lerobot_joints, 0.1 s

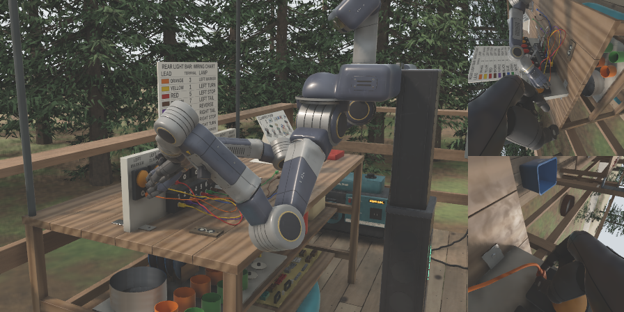R joints -10 58 -49 51 29 -47 -65, 677 118 131, 78 -16 -60, -1 97 -26, 2, tips 16 34 123, 16 58 125, 6 46 63, -10 44 56, -22 42 50. L joints 83 53 -30 92 95 -110 -108, 401 441 286, 71 0 -71, 1 100 0, 13, tips 15 -27 124, 15 -67 126, 6 -44 74, -10 -41 66, -21 -39 59. Torso joints 646. Base. Camera -228 1265 556, 45 -87 -20, -89 -46 0
{"right_j1.pos": -10.2, "right_j2.pos": 58.3, "right_j3.pos": -48.5, "right_j4.pos": 51.4, "right_j5.pos": 29.2, "right_j6.pos": -46.6, "right_j7.pos": -64.6, "right_grip.pos": 2, "right_thumb_x.pos": 15.8, "right_thumb_y.pos": 34.4, "right_thumb_z.pos": 123.5, "right_index_x.pos": 16.0, "right_index_y.pos": 57.5, "right_index_z.pos": 124.6, "right_middle_x.pos": 6.4, "right_middle_y.pos": 45.6, "right_middle_z.pos": 62.7, "right_ring_x.pos": -10.1, "right_ring_y.pos": 43.6, "right_ring_z.pos": 55.6, "right_little_x.pos": -22.3, "right_little_y.pos": 42.0, "right_little_z.pos": 50.3, "left_j1.pos": 82.8, "left_j2.pos": 52.7, "left_j3.pos": -29.8, "left_j4.pos": 91.5, "left_j5.pos": 95.3, "left_j6.pos": -110.5, "left_j7.pos": -108.0, "left_grip.pos": 13, "left_thumb_x.pos": 15.3, "left_thumb_y.pos": -27.4, "left_thumb_z.pos": 124.5, "left_index_x.pos": 14.9, "left_index_y.pos": -66.9, "left_index_z.pos": 125.8, "left_middle_x.pos": 6.2, "left_middle_y.pos": -43.6, "left_middle_z.pos": 74.2, "left_ring_x.pos": -9.7, "left_ring_y.pos": -40.7, "left_ring_z.pos": 65.6, "left_little_x.pos": -21.5, "left_little_y.pos": -38.8, "left_little_z.pos": 59.4, "t1.pos": 646.5, "forward.pos": 0.0, "left.pos": 0.0, "turn_left.pos": 0.0}

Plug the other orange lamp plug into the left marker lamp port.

{"right_j1.pos": -10.7, "right_j2.pos": 59.1, "right_j3.pos": -48.2, "right_j4.pos": 49.5, "right_j5.pos": 30.1, "right_j6.pos": -45.8, "right_j7.pos": -65.5, "right_grip.pos": 0, "right_thumb_x.pos": 17.7, "right_thumb_y.pos": 44.4, "right_thumb_z.pos": 120.3, "right_index_x.pos": 17.3, "right_index_y.pos": 48.2, "right_index_z.pos": 121.5, "right_middle_x.pos": 6.3, "right_middle_y.pos": 45.6, "right_middle_z.pos": 62.9, "right_ring_x.pos": -10.2, "right_ring_y.pos": 43.7, "right_ring_z.pos": 55.5, "right_little_x.pos": -22.0, "right_little_y.pos": 42.0, "right_little_z.pos": 50.2, "left_j1.pos": 82.8, "left_j2.pos": 52.7, "left_j3.pos": -29.8, "left_j4.pos": 91.5, "left_j5.pos": 95.4, "left_j6.pos": -110.5, "left_j7.pos": -108.0, "left_grip.pos": 13, "left_thumb_x.pos": 14.9, "left_thumb_y.pos": -27.0, "left_thumb_z.pos": 124.0, "left_index_x.pos": 14.6, "left_index_y.pos": -66.8, "left_index_z.pos": 125.8, "left_middle_x.pos": 6.1, "left_middle_y.pos": -43.7, "left_middle_z.pos": 74.2, "left_ring_x.pos": -9.7, "left_ring_y.pos": -40.6, "left_ring_z.pos": 65.0, "left_little_x.pos": -20.8, "left_little_y.pos": -38.2, "left_little_z.pos": 58.5, "t1.pos": 646.5, "forward.pos": -0.1, "left.pos": 0.0, "turn_left.pos": 0.0}
